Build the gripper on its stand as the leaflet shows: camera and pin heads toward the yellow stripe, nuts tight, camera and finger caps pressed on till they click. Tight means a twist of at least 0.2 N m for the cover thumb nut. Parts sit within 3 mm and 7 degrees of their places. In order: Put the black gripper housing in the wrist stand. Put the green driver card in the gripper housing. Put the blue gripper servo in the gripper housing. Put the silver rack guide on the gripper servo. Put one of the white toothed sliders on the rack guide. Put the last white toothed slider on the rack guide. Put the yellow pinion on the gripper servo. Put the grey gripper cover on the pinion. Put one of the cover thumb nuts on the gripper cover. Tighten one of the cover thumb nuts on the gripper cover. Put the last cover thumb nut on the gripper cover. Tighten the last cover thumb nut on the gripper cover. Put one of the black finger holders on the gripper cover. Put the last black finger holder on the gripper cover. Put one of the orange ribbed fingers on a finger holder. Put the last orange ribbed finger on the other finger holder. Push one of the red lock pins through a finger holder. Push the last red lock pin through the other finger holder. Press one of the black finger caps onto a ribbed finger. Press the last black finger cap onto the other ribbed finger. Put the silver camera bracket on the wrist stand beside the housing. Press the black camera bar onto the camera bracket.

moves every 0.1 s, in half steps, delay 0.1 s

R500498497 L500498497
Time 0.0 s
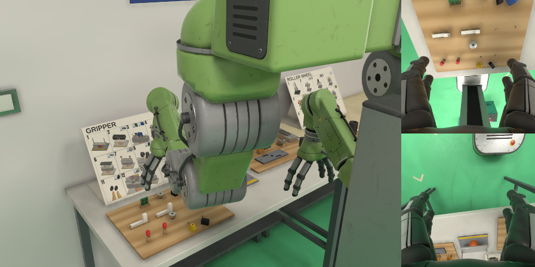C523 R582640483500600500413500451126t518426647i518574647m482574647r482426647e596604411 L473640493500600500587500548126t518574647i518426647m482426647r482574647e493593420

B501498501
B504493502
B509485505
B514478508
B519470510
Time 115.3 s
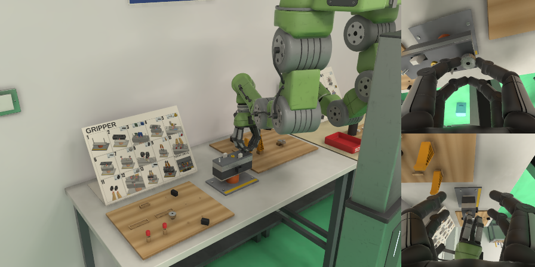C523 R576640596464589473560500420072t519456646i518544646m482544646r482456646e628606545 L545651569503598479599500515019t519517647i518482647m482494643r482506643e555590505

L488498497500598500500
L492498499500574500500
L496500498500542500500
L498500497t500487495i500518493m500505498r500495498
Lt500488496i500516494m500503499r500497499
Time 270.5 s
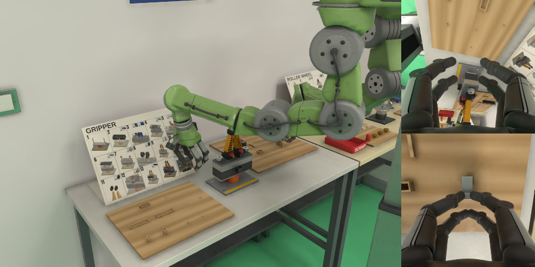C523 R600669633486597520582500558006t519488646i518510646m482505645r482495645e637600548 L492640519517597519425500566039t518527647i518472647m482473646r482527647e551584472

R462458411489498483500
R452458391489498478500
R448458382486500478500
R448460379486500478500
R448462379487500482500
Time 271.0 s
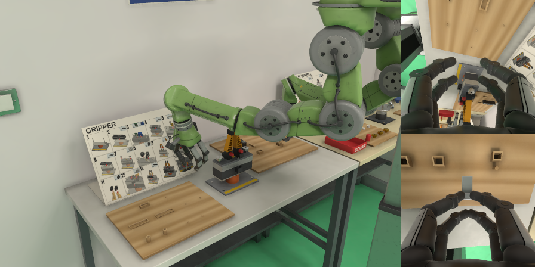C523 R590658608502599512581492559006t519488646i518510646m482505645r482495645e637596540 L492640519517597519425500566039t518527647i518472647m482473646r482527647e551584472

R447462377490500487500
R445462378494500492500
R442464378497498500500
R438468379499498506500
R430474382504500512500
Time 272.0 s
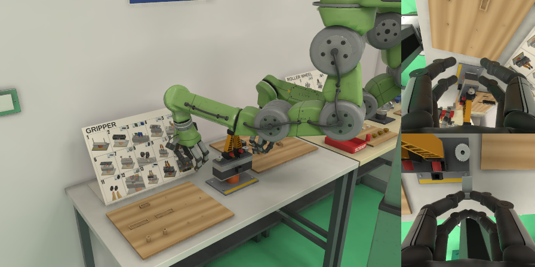C523 R553646552494598517581495559006t519489646i518510646m482505645r482495645e632597535 L492640519517597519425500566039t518527647i518472647m482473646r482527647e551584472

R455538461505498516500
R480540480504498512500
R495526494
hold
hold
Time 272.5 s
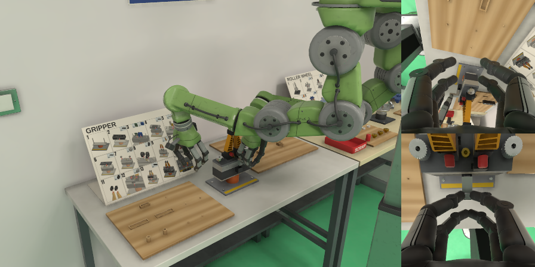C523 R544654545485596521581500559006t519489646i518510646m482505645r482495645e630601534 L492640519517597519425500566039t518527647i518472647m482473646r482527647e551584472

hold
hold
R502500499
R501502502 L503498500
R500504503503500500500
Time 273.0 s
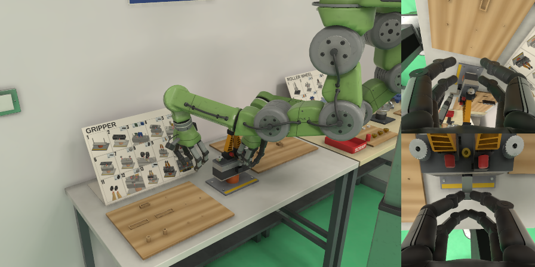C523 R544654545484597521581500559006t519489646i518510646m482505645r482495645e630601534 L492640519517597519425500566039t518527647i518472647m482473646r482527647e551584472

R498506504
R496508505502500499500
R498510504502500499500
R501510502
R503510500
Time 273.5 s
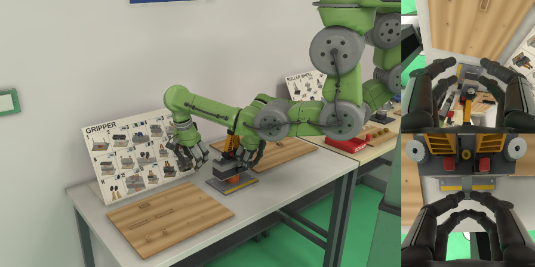C523 R543657546485596523581498559006t519489646i518510646m482505645r482495645e629601534 L492640519517597519425500566039t518527647i518472647m482473646r482527647e551584472

R503510500
R503510500
R503512500
R501514502
R498514501
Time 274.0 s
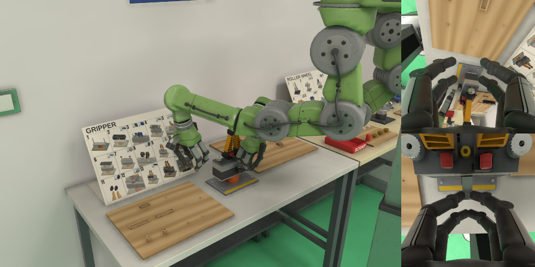C523 R543660546485596523581498559006t519489646i518510646m482505645r482495645e629602534 L493639519517597519425500566039t518527647i518472647m482473646r482527647e551584472

hold
hold
hold
hold
Rt500516493i500475487m500479488r500521488 L516492501500502500500
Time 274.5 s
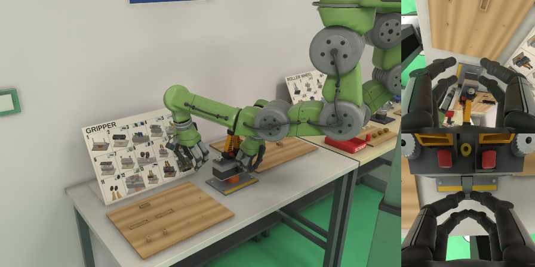C523 R543661546485596523581498559006t519489646i518510646m482505645r482495645e629602534 L492640519517597519425500566039t518527647i518472647m482473646r482527647e551584472

Rt500506498i500491497m500492497r500508497 L534484505500506500500
Rt500499500i500501500m500501500r500499500 L558474506500510500500
R503498500m500501500 L573468507500512500500
Rt500499499i500501499m500501499r500499499 L576466507500512500500e546504488
Rt500498499i500502499m500502499r500498499e497492500 L572468508500512500500e539510488
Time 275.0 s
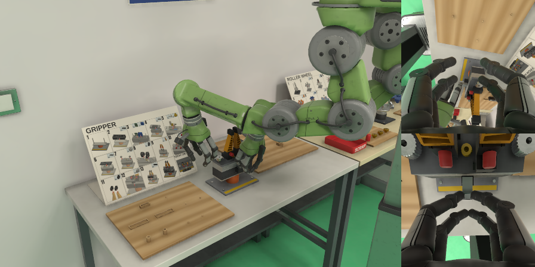C523 R543661546485596523580498559010t519487646i518512647m482507646r482493646e629603534 L504634520518597518429500571039t518527647i518472647m482473646r482527647e560584470

Rt500495500i500506500m500507500r500493500 L556474508500510497500e527510492
R500494500t500488500i500512500m500515501r500485501 L539482505500506497500
R502480499500502500500t500484500i500515500m500519501r500481501 L522492503
R505454504498508501500t500489500m500515501r500485501
R521436521494530505500t500496500
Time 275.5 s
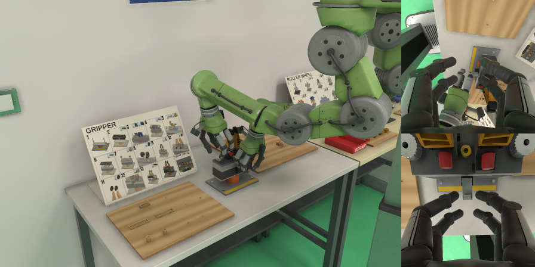C523 R543658546485596523581499558037t519472646i518525646m482523646r482477646e629600534 L515629522519597518433500574039t518527647i518472647m482473646r482527647e565585468

R540424545489556508500m500504500r500496500
R562428571486580511500r500498500
R576440590484596512500
R577462605486604511500
R569480611484606509500
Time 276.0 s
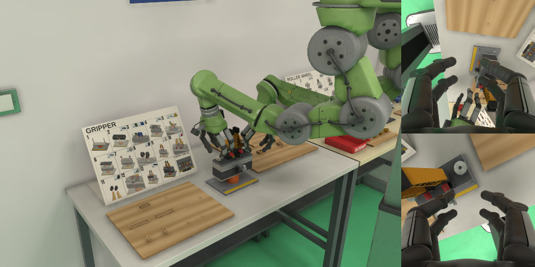C523 R556641562489597519599511501043t519471646i518529646m482529646r482471646e637598536 L515629522520596518433500574039t518527647i518472647m482473646r482527647e565585468

R557500615486608508500
R546512616489608508500
R538524617492608506500
R531532617494608505500
R528538617494610505500
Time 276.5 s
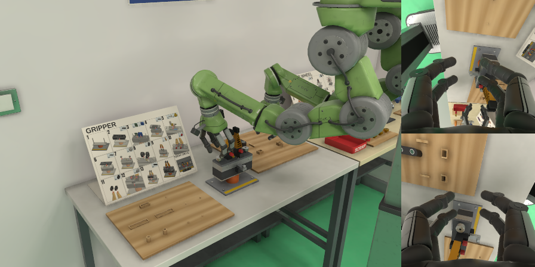C523 R569644591497599514558513419043t519471646i518529646m482529646r482471646e632601542 L515629522520596518433500574039t518527647i518472647m482473646r482527647e565585468

R524542617496610505500
R524544620498610504500
R524544620500608503500
R525544625502608503500
R523546626504604502500
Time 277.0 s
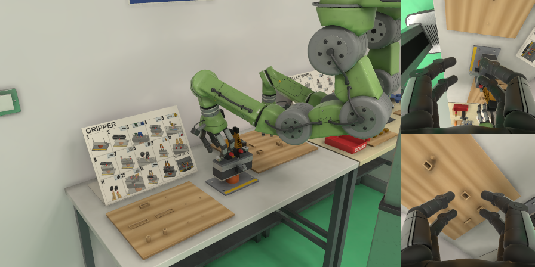C523 R575655621505600508466510406043t519471646i518529646m482529646r482471646e621602560 L515629522519597518433500574039t518527647i518472647m482473646r482527647e565585468

R521542617506592501500
R519536601504578499500
R515526576506558501500
R512516552506538501500
R507508525503518500500
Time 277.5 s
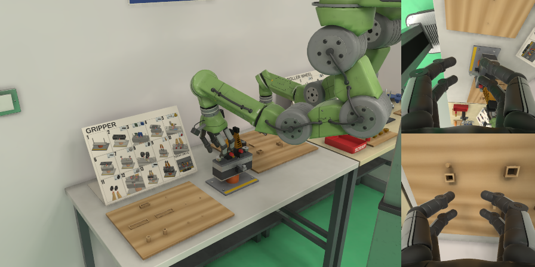C523 R579665647510599505415511449043t519471646i518529646m482529646r482471646e614596579 L515629522519597517433500574039t518527647i518472647m482473646r482527647e565585468

R503500508503506500500
R502498499
hold
B501500501
B507500506
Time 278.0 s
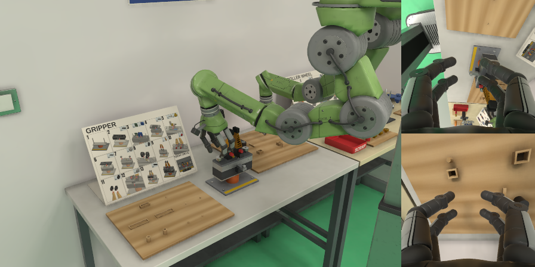C523 R580665649511599506412512454043t519471646i518529646m482529646r482471646e614595580 L515629522519597517433500574039t518527647i518472647m482473646r482527647e565585468

B518501515
B531502525
B539502531
B542502532
B537502529
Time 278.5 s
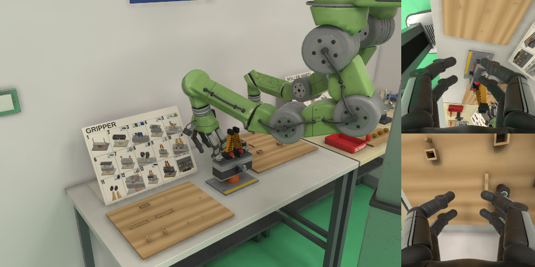C523 R558665653510599507416512447043t519471646i518529646m482529646r482471646e593595587 L502629521518597519428500569039t518527647i518472647m482473646r482527647e554585471

B527502522
B514501512
hold
hold
hold
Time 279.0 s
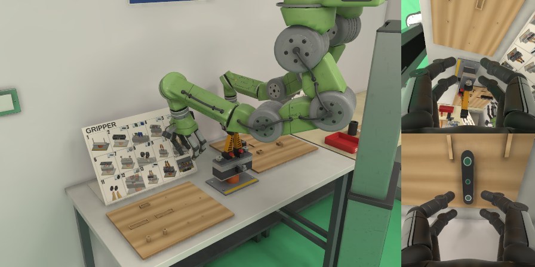C523 R540665654510599507419512443043t519471646i518529646m482529646r482471646e584596589 L492629519517596520424500565039t518527647i518472647m482473646r482527647e549585472

hold
hold
hold
hold
hold
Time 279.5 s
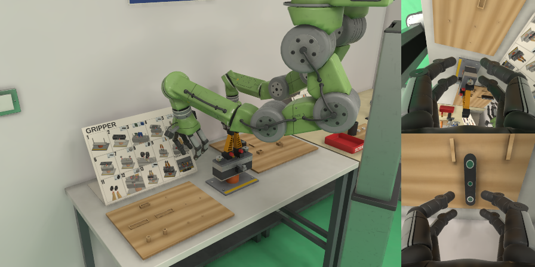C523 R540666655510599507419512443043t519471646i518529646m482529646r482471646e583595590 L491630520518597520424500565039t518527647i518472647m482473646r482527647e548585473

hold
L506498495
R502504499 L502500499
R503518498
R504530495
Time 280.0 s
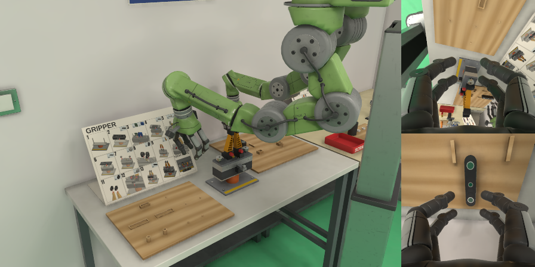C523 R541666654510599507419512443043t519471646i518529646m482529646r482471646e583596590 L492629519517597520424500565039t518527647i518472647m482473646r482527647e549585472

R506532495
R506526495
hold
hold
R502498499 L500498497
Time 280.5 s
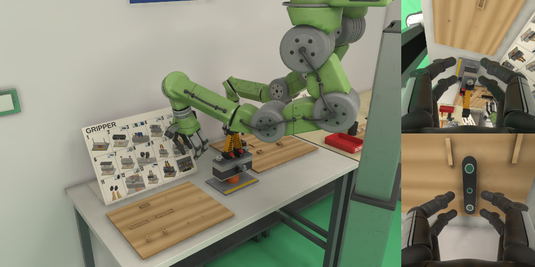C523 R542672653510599507419512443043t519471646i518529646m482529646r482471646e584597589 L492629520517597520424500565039t518527647i518472647m482473646r482527647e549585472

hold
R499504498500502500500t500504500i500496500m500496500r500504500
R497516500t500509500i500491500m500490500r500510500
R497526500t500511500i500489500m500488500r500511500
R499526498t500511500i500489500m500488500r500511500
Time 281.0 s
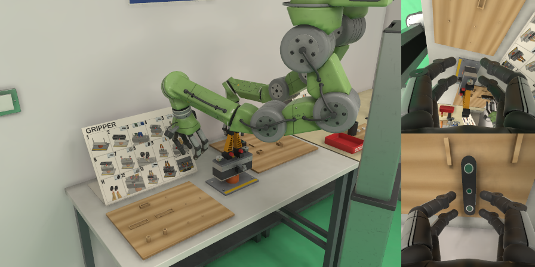C523 R541675654510599507418512444032t519477646i518524646m482523646r482477646e583596591 L492629520517597520424500565039t518527647i518472647m482473646r482527647e549585472

R500518497t500503500i500497500m500497500r500503500
R502510496t500510496i500484494m500483493r500517493
Rt500523488i500467482m500467481r500534481
Rt500533480i500456470m500455469r500546468
Rt500531482i500457472m500457471r500545470
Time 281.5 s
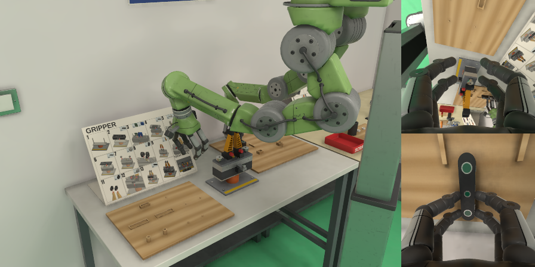C523 R541678654510599507418512444018t519483645i518517645m482516645r482483645e582596591 L492629520517597520424500565039t518527647i518472647m482473646r482527647e549585473

Rr500544471
hold
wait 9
R504484495
R505468486500496500500
R509456466500488500500
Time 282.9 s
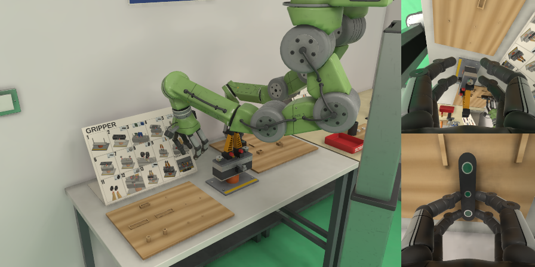C523 R541675653510599507419512443017t519484645i518517645m482517645r482483645e583597589 L492629520517597520424500565039t518527647i518472647m482473646r482527647e548585473

R519454435497480500500
R527454404497470500500
R533454385496462501500
R534460373496456501500
R533462372496452501500
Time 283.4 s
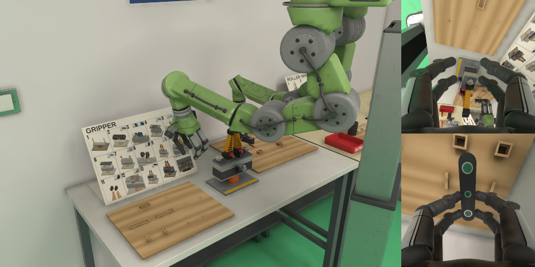C523 R548664629506600508437510423017t519484645i518517645m482517645r482483645e597606569 L492629519517597520424500565039t518527647i518472647m482473646r482527647e549585473

R535466371497450500500
R535466371497450500500
R536466372496448498500
R536464372494448499500
R534466373497448500500
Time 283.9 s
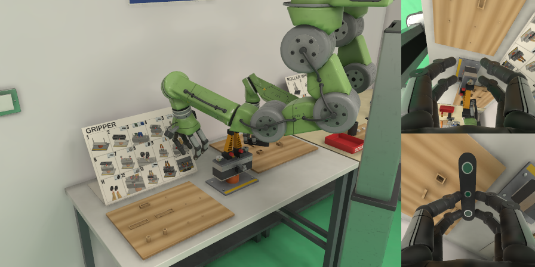C523 R556655597502600508477509403017t519484645i518517645m482517645r482484645e617607548 L492629519517597520424500565039t518527647i518472647m482473646r482527647e548585473

R533466372498448501500
R528466368498446501500
R518468368497448500500
R497472371499450498500
R476480380500452500500
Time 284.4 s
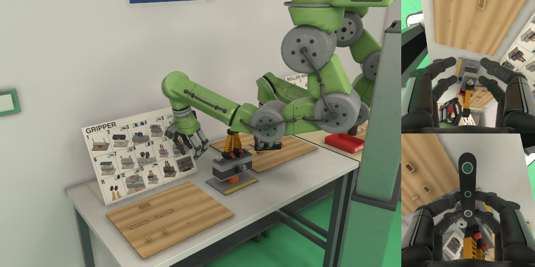C523 R560647564498600509522510403017t519484645i518517645m482517645r482484645e635603545 L492629519517597520424500565039t518527647i518472647m482473646r482527647e548585473

R444490400498456501500
R418500422498460501500
R406510443498464501500
R411518459500470500500
R437526480500478500500
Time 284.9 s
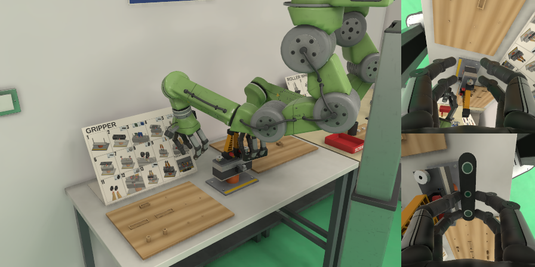C523 R541648546495599509553511416017t519484645i518517645m482517645r482484645e619605549 L492629520517597520424500565039t518527647i518472647m482473646r482527647e548585473

R464528495500486503500
R487520502
hold
R502498499498498501500
R502498499
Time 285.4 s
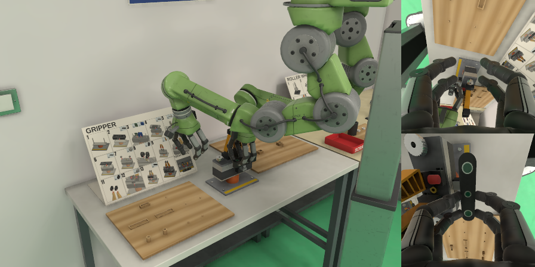C523 R536652545493599508558511419017t519484645i518517645m482517645r482484645e615606548 L492629519517597520424500565039t518527647i518472647m482473646r482527647e548585473

hold
hold
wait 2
R503500500
R501500502
hold
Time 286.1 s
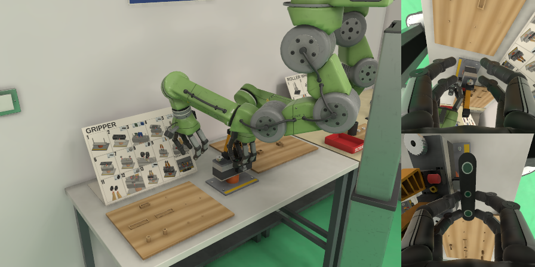C523 R536652545493599508558510420017t519484645i518517645m482517645r482484645e615606548 L492629519517597520424500565039t518527647i518472647m482473646r482527647e548585473

hold
hold
R503500500
R501506502503500500500
R501510502503498500500
R501510502503498500500
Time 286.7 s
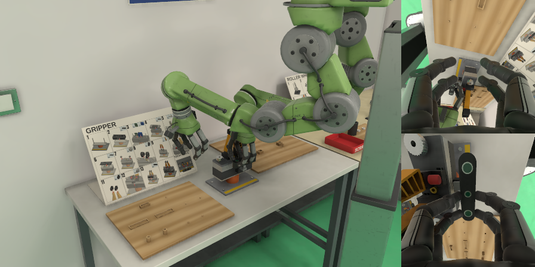C523 R536653546493599509559511420017t519484645i518517645m482517645r482484645e615607548 L492629519517597520424500565039t518527647i518472647m482473646r482527647e548585473

R501510502
R500510500
R502510499
R503510500
R503512500
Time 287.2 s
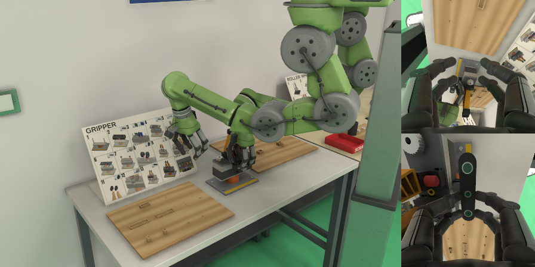C523 R536656546493599510559512420017t519484645i518517645m482517645r482484645e615608548 L492629519517597520424500565039t518527647i518472647m482473646r482527647e548585473

R501510502
R503510500
R503514500
R504518502
R504522502
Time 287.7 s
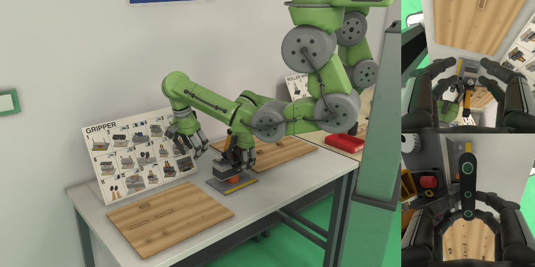C523 R535657546493599510559513420017t519484644i518517645m482517645r482484645e615608548 L492629519517597520424500565039t518527647i518472647m482473646r482527647e548585473

R504526502
R504524505
hold
hold
R501508504495500494500t500521490i500467483m500467482r500532483
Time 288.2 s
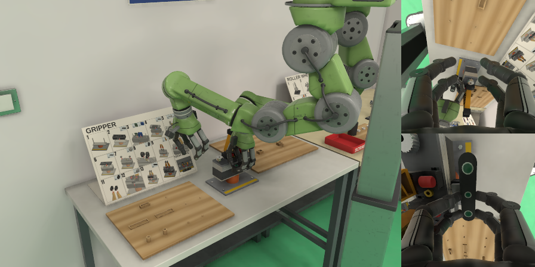C523 R535658546492599510559513420017t519484644i518517645m482517645r482484645e615608548 L492629519517597520424500565039t518527647i518472647m482473646r482527647e548585473

R499494506493500490500t500506498i500489497m500489497r500511497
R498492504t500499500i500500501m500500501r500500501
Ri500500499m500500499r500499500
Rt500498499i500500499m500501499r500499499
Rt500499500i500500499r500499499
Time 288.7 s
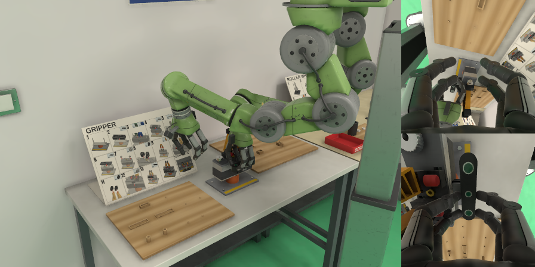C523 R535657546497600507559508420023t519482645i518520646m482520646r482481646e613607548 L492629519517596520424500565039t518527647i518472647m482473646r482527647e548585473

R504498499
R503496500
R503478498499500498500
R508460494500506500500
R526452491499540506500
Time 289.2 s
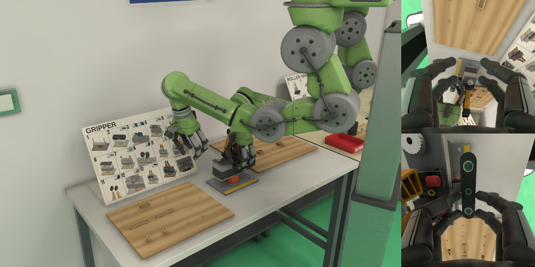C523 R535653546497600507558507419023t519481645i518520645m482520646r482481645e613606548 L492629519517596520424500565039t518527647i518472647m482473646r482527647e548585473

R542454488498576511500t500499500i500501500m500502500r500498500
R549458488498600514500t500497501i500502501m500503501r500497501
R550462487498608517500t500496501i500503501r500497501
R552464488495610516500m500502501r500497501
R552468488493608518500t500498501
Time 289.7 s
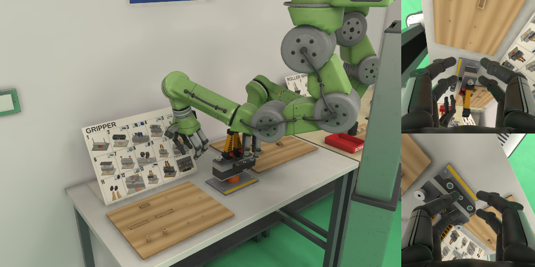C523 R547642543490599510479508402029t519478646i518522646m482522646r482478646e624607550 L492629519517596520424500565039t518527647i518472647m482473646r482527647e548585473

R544472489492594516500m500501500
R538476491494572512500
R524486495496540505500
R510496497498514501500
hold
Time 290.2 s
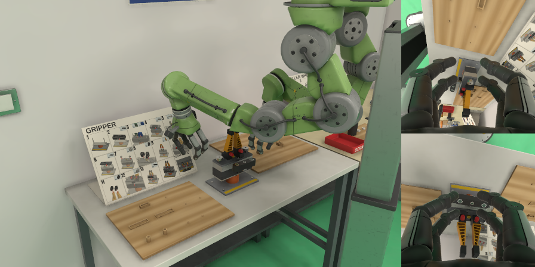C523 R554637541487598512433500426031t519477646i518523646m482523647r482477646e630607552 L492629519517597520424500565039t518527647i518472647m482473646r482527647e548585473

hold
hold
hold
hold
hold
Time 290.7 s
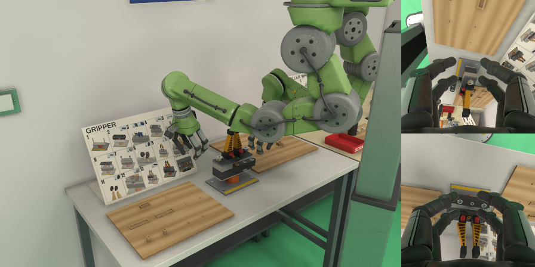C523 R554637541487598512433500426031t519477646i518523646m482523647r482477646e630607552 L492629519517597520424500565039t518527647i518472647m482473646r482527647e548585473

hold
hold
hold
hold
hold
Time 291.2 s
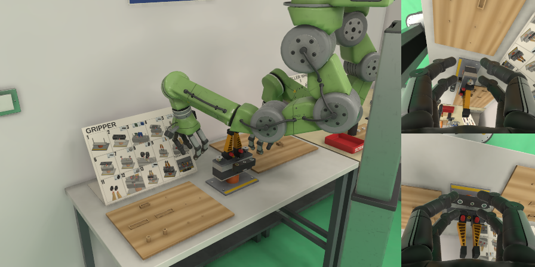C523 R554637541487598512433500426031t519477646i518523646m482523647r482477646e630607552 L492629519517597520424500565039t518527647i518472647m482473646r482527647e548585473

done
